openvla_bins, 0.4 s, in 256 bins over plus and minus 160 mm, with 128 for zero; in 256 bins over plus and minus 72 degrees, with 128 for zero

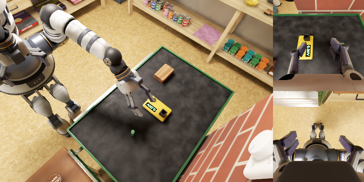R -385 -63 607, -5 50 87, -66 64 -40, 120. L 33 59 687, 52 77 36, -66 63 -40, 73. Camera 720, 5 -50 -87

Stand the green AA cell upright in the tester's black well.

128 128 128 128 128 128 255 101 174 96 127 129 128 82
